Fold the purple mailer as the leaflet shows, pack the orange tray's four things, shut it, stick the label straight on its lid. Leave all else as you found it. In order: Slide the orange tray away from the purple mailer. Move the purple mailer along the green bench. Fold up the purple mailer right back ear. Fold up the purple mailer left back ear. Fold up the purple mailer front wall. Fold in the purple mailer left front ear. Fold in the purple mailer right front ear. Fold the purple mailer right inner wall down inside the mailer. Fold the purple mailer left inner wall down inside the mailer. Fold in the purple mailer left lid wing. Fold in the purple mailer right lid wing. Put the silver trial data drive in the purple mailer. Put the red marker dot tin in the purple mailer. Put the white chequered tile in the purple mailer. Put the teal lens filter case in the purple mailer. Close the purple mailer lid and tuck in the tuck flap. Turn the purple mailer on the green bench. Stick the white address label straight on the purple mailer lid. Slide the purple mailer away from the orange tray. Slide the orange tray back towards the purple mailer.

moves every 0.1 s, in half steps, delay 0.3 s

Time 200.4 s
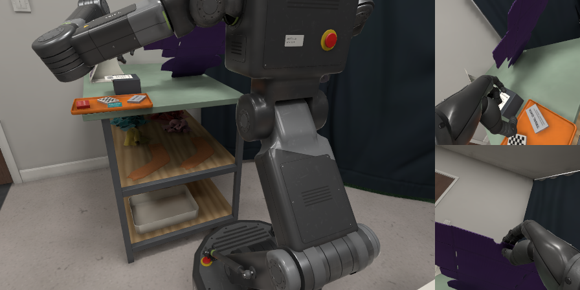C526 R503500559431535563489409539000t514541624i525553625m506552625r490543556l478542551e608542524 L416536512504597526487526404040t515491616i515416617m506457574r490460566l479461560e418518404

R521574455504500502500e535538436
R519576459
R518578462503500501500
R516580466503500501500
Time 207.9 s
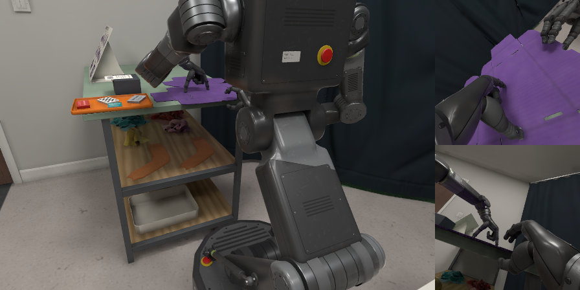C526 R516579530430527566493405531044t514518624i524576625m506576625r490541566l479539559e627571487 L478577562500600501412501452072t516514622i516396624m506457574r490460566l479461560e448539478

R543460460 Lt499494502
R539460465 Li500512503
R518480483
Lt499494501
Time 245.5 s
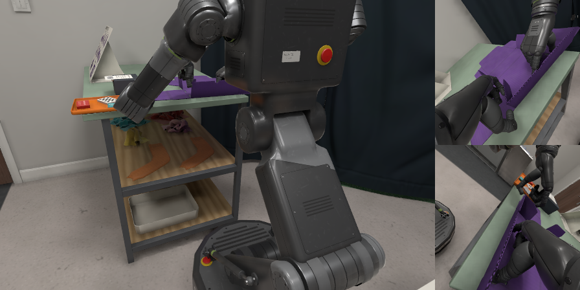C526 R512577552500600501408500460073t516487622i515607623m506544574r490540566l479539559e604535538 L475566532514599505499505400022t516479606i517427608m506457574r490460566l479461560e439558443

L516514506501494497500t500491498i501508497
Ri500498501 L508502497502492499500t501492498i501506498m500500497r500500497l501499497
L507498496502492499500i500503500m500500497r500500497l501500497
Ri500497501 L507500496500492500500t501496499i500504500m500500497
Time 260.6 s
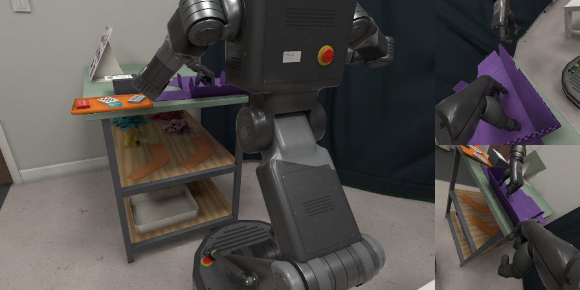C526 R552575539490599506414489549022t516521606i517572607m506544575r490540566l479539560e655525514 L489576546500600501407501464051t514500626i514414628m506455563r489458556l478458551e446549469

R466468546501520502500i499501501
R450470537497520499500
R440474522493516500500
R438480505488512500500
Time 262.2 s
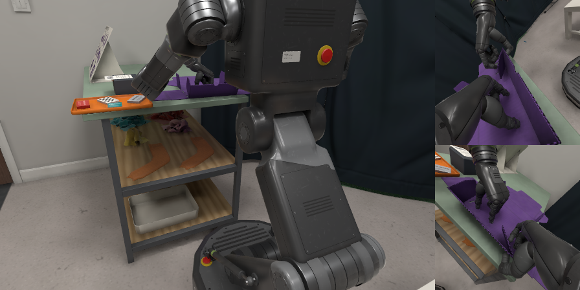C526 R521572546481598490434495575013t517527605i518565606m506544572r490540565l479539558e624542528 L489576546501600501407501464042t514496626i516422629m506455563r489458556l478458551e446548469

R495500489500506500500t501504499i500496501m500500497r500500497l500500498 Lt501497501i500491499
R493502490500506500500t501507496i500494498m500500497l500500498 Lt501499501i500489499
R495502492499504498500t501509495i501492497m500500497r500501497l500501498 Lt501497500i500490499
R492502491499504498500t502511493i502491495m500500497l500501498 Lt501493500i500494499
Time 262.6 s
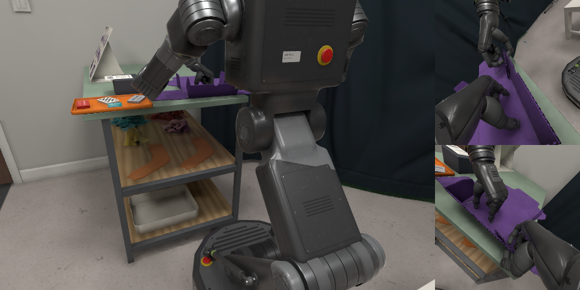C526 R521572545480598492439494579003t517533605i519559604m506544569r490540561l479540555e624543527 L489576546501600501406501465043t515496626i516422629m506455563r489458556l478458551e446548469

R490502492499504498500t502512493i502489495 Lt501489500i500498499
Rt502512492m500501498r500501499l500501499 Lt501490500i500497499
R490500492t503516491i503485495l500501499 Lt501491501i500495499
Rm500501499r499501499 Lt501493501i500493499
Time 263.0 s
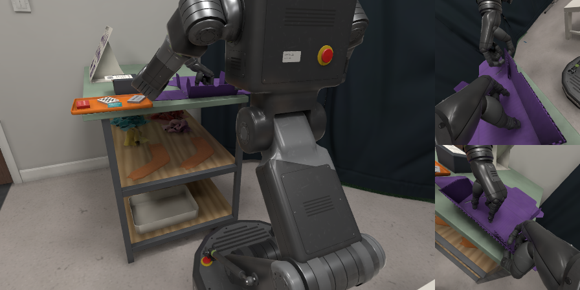C526 R521572544480598493443494582002t517534605i519559605m506544565r490541558l479541553e623545527 L489576546501600501406501465043t515497626i516423629m506455563r489458556l478458551e446548469

Ri503485494r499501499 Lt501496501i500490499
hold
Rt503517489r500501499 Lt501495500i500492499
Lt501493500i500494499
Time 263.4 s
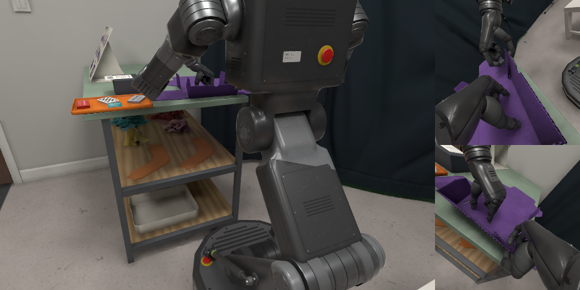C526 R521572544479598493444494583002t517534606i519558605m506545563r490542557l478542551e622545527 L489576546501600501406501465043t515497626i516424629m506455563r489458556l478458551e446548469

Lt501492500
Rt502513493i502489495 Lt501493501i500493499
Rt501505498i501496499 Lt500495501i499491499
Rt500499500i500501500 Lt500497501i499489499
Rt500499500
Rt501498500i500502500 Lt501494500i500493499
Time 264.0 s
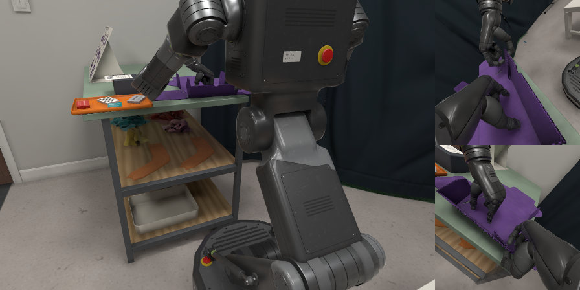C526 R521572544479598494445494583002t517534606i519558605m506545563r490543556l478542551e622545527 L489576546501600501406502465043t515497626i516423629m506455563r489458556l478458551e446548469

Rt501497500i500502500 Lt501492500i500496499
Rt500494499i499505501m500500502r500499502l500499501 Lt501491500i500498499
Rt499489500i498513501m500499506 Lt501492500i500497499
R499502503500500500500i498514502m500498507r500498506l501498505 Lt501494500i500495499
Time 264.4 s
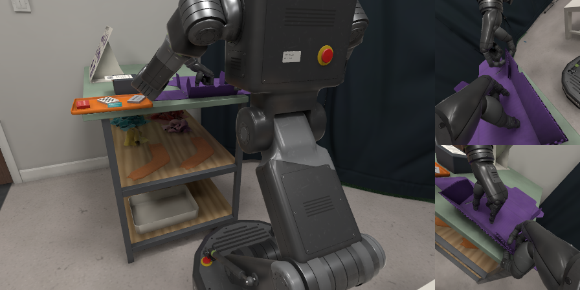C526 R520572543479598493444494582005t516532607i518560605m506545563r490543556l478542551e621545527 L489576546501600501407501465042t514495626i515422629m506455563r489458556l478458551e446548469

Rt500495500i498513501m500499507r500499504l501499503 Lt501496500i500492499
Ri499508501m500500506l501498504 Lt501498501i500490499
Ri500501501m500500503r500500502l501498503 Lt501500500i500488498
Ri500496500m500500503 Lt501503500i500486498
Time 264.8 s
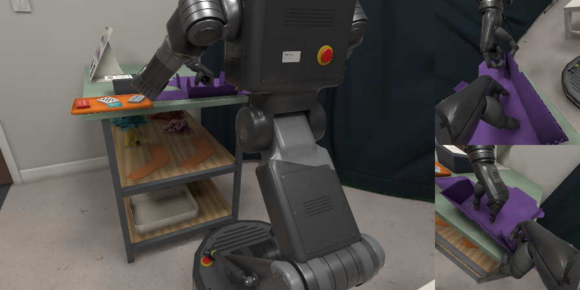C526 R520572543480598493443494582020t516522607i517572607m506544568r490541558l478540553e621545527 L489576546501600501406501465042t514496626i515422629m506455563r489458556l478458551e446548469

Ri501494500m500500503r500500502l500500502 Lt501501500i500488499m500501501r500500501l501500501
Ri501495499m500500501r500500502 Lt501499500i500489498m500501500
Ri501496499r500500502 Lt501500500r500499500
Ri500497500r500500502l500501501 Lt501501500i500490498
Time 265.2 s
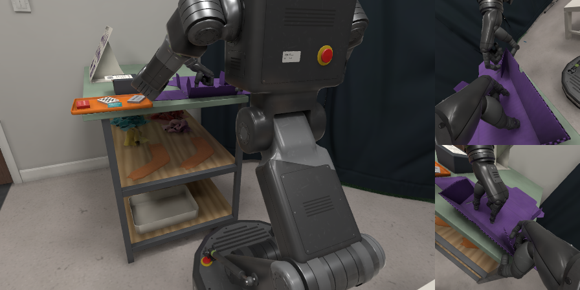C526 R520572543480598493443494582024t517521606i516577608m506543573r490540563l479538557e621545527 L489576546501600501406501465042t514496626i515422629m506455563r489458556l478458551e446548469

Ri500498500r500500502 Lt501502500i500489498
Li500488498m500500501
Lt501503500r500501501
R498496501 L499530496m500500502l500501501
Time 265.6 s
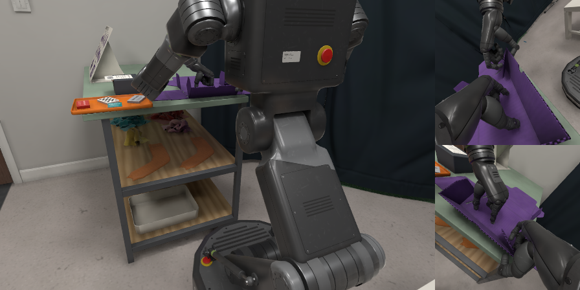C526 R520573543480598493444494582021t517521606i517572607m506543574r490540565l479539559e621545527 L489576546501600501406501465043t515496626i515420629m506456563r490457557l478458552e446548469

R498478501 L499512496
R498456501e495478518 L499486496t501499500i500492499r500500501
R498442501i500501500 L499444498498498501500t501486500i501505499m500500501l501500501
R507442503502500499500t500498500i500503500 L499408498501492502500t501471499i501522498
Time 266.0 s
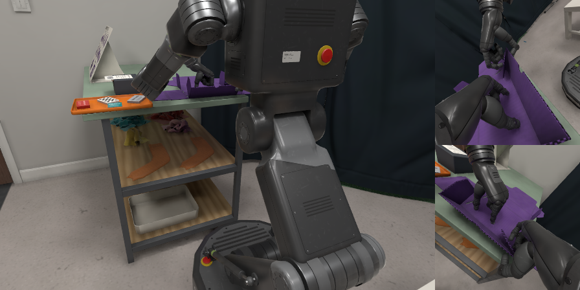C526 R520572543480598493444494582021t517521606i517572607m506543574r490540566l478539559e621545527 L489576546501600501407501465043t514496626i515420629m506456565r490458558l478459552e446548469

R537448524512498500500t499495500i499506500 L498420494502470499500t501471498i502524497m500500499r500500499l500499499
R567458547523496499500 L498450489502446499500t499515498i499474496m500501509r500502508l500502507
R583466560529494497500 L500466488502436499500t499523498i498470498e491518472
R584474562531494496500 L501468487502434499500t499518492i498479496
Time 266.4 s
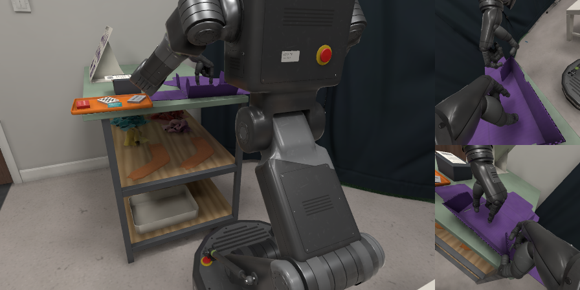C526 R521561545480598494443493582023t517520606i517573608m506543574r490540566l478539559e620540531 L488563545500600500408500460019t516478626i516432628m506456566r490458558l479459553e445545471

R586496558529494497500 L502474482502434499500t501497484i500502492r500500502
R588522554529494497500 L505482475502432499500t500492484i500510487
R585546549531496499500 L507496471502432499500t501491488i501511484
R577564540531496499500 L509506470502434499500t500496495i501510489
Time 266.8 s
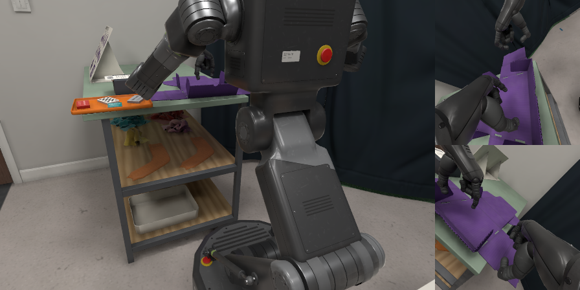C526 R538554558481597514440477577029t516517607i516577607m506543574r490540566l478539559e637532527 L488556543500600502436501423043t515491621i515410625m506457574r490460566l478461560e442547466

R554586524529494497500e542502451 L512514471502434499500t500497498i501509494
R529594512529494497500e516528463 L510516472502434499500t501496499i501502498
R511564502 L509518473502434499500t500498499i500502499
R501522497507500500500 L507516474503438501500t501492498i501508497m500500498r500500498l501499498
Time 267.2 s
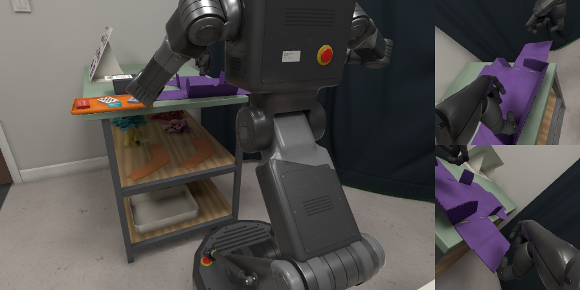C526 R556565569482592534437463568029t516517607i516577607m506543574r490540566l478539559e654526514 L490556537500600503480503402026t516482607i516424608m506457575r490460566l478461560e444552462

L505508482501462502500t500501500i500502500m500499500r500500499l501500500
L502502492500486500500t500499500i500502500
L499500498t500502501i499497502m500500501r500500501l500500501
hold
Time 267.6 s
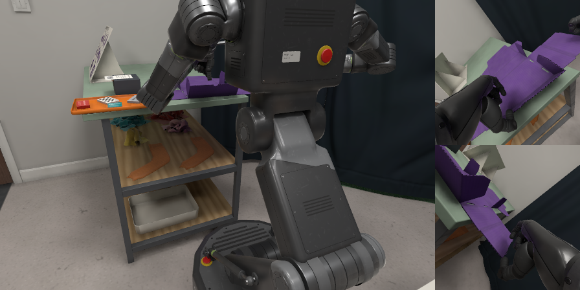C526 R558576570482588544435456562029t516517607i516577607m506543574r490540566l478539559e657530509 L492559532499600506526506404018t517476605i517431606m506457574r490460565l479461559e451558462

hold
hold
R501498497
L499500496
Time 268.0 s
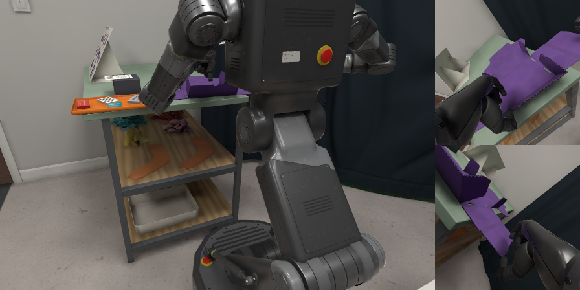C526 R558576570482588544435456562029t516517607i516577607m506543574r490540566l478539559e656530509 L492559532499600505528505404020t517478606i517429608m506456575r490460566l479461560e452558462

R501496497
L498500497
R499498498
hold
L494510499
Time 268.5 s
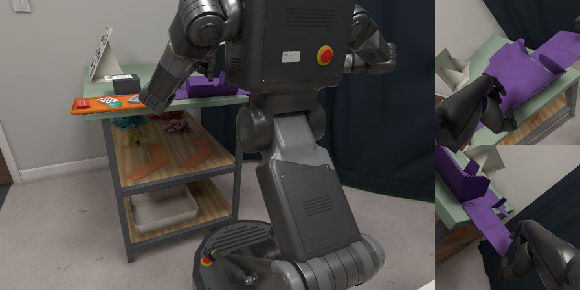C526 R558576570482588544435456562029t516517607i516577607m506543574r490540566l478539559e657530509 L492559532499600505528505404020t517478606i517429608m506456575r490460566l479461560e452559462

L486532497500502500500
L480548494500506500500
L480554494500506500500
R499502498 L483546497500504500500t501495500i501505500
R499508503500498500500 L491524497
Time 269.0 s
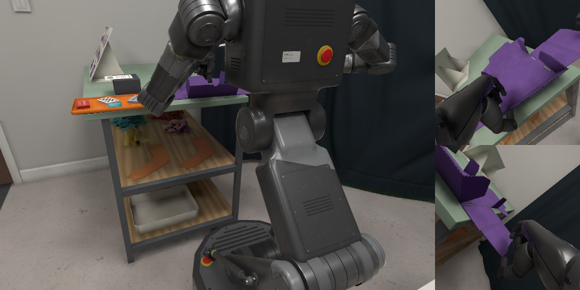C526 R558576570482588544435456562029t516517607i516577607m506543574r490540566l478539559e657530509 L490564531499600505527505404020t517478606i517429608m506456575r490460566l479461560e450560457

R501514504 L500504500i501505500
R499516503 L514498503500496500500t500498500i500505500
R499516503 L522498505500494500500i500505500
R501516504500498500500 L524498503500492500500t500498500i500505500
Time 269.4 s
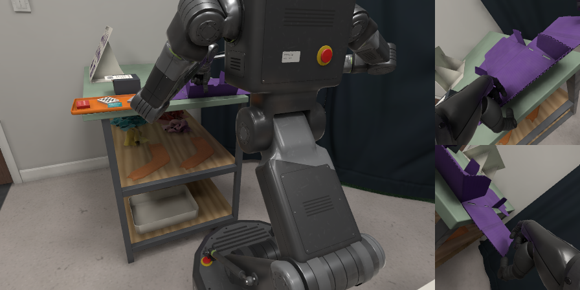C526 R558577570482588544435456562029t516517607i516577607m506543574r490540566l478539559e657530509 L488572531499600505524505403015t517475606i517432608m506456574r490460566l479461560e449562452

R499512503 L518498502t500497500i501505500
R498506501 L508498502t500496500i500505500
Lt500496500i501505500
Lt500496500i500501500
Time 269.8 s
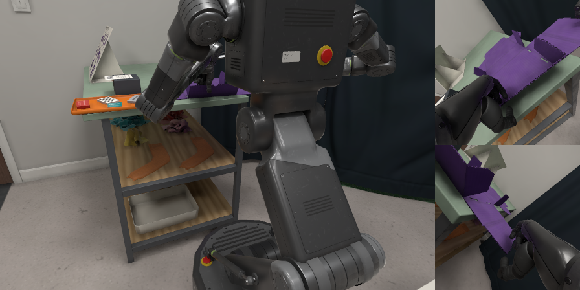C526 R559581571481588543434456561029t516517607i516577607m506543574r490540566l478539559e656532508 L492571532498600505528505404010t517472606i518438608m506457574r490460566l479461560e452563455

Lt500496500
Lt500497500
Lt500497500
Lt500497500i500499500
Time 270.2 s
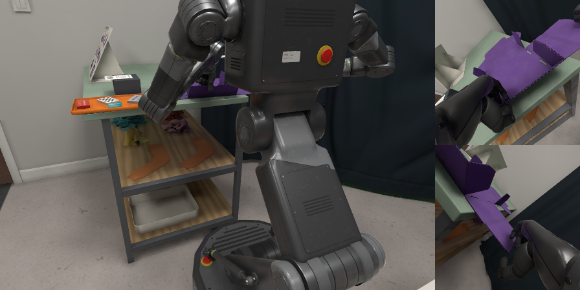C526 R559582571481588543434456561029t516517607i516577607m506543574r490540566l478539559e656533508 L493571532498600505529505404003t517468606i519443608m506457574r490460566l479461560e453563456

Lt500497500
Lt500497500
R499498498 Lt500497500
Lt500496500
R496498498 Lt501498498i501504498
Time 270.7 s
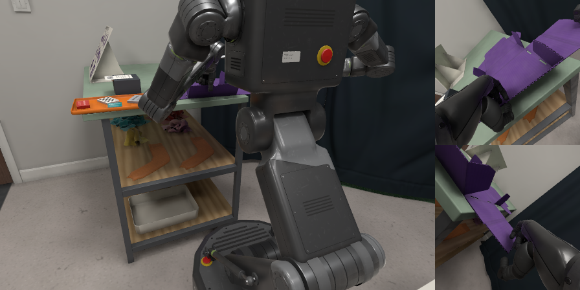C526 R559582571481588543434456561029t516517607i516577607m506543574r490540566l478539559e656533508 L493571532498600505529505404000t517463607i518441608m506457574r490460566l479461560e454563456

R478500495500506500500 L499502498t502492494i502511494m500500497r500500498l500500498
R457500493500510500500 L499506498t502486489i503517490r500500497
R456500502500508500500 L499508498t502483488i503517489m500500497l501500497
R472500519 L499510498i503516490m500500497r500500497
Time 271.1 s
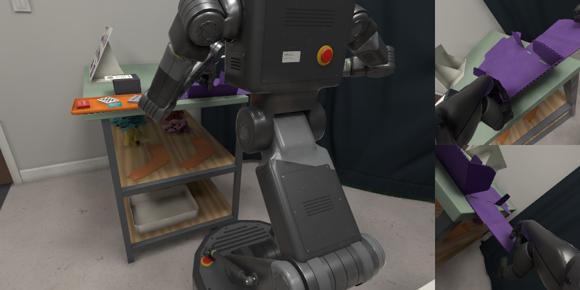C526 R558582571481588543434456561029t516517607i516577607m506543574r490540566l478539559e656533508 L493571532498600505529505404000t518461607i519441608m506457574r490460566l479461560e453563456

R488500518 Li503516491m500500497r500500497l501499497
R494498506 L501510497497500499500m500500497
R497498499 Lm500500497r500500497l500500498
Lm500500497l500500498
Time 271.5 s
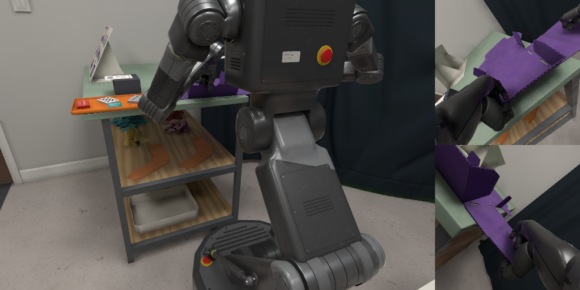C526 R551582573483588544438456564029t516517607i516577607m506543574r490540566l478539559e649540511 L493572532498600506529506405000t518460605i519443606m506456570r490460562l479461557e454563455

Lm500500497r500499497l500500498
R500492500
R502484499499500498500 Lm500500497r500499498l500499498
R502476499
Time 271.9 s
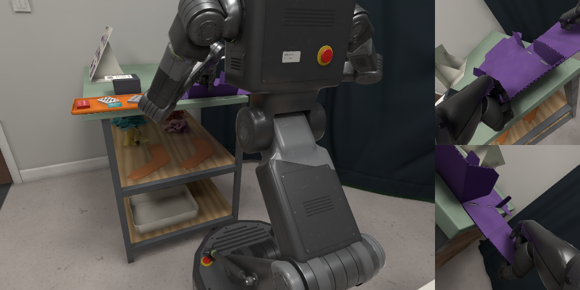C526 R551582573483588544437456564029t516517607i516577607m506543574r490540566l478539559e648540511 L493572532498600506529506405000t518460605i519443606m507456566r490460559l479460554e454563455

R500472500499500498500
R496468498498496497500 Lm500499499r500499499l500499499
R494466494498492497500
R491462494498486497500
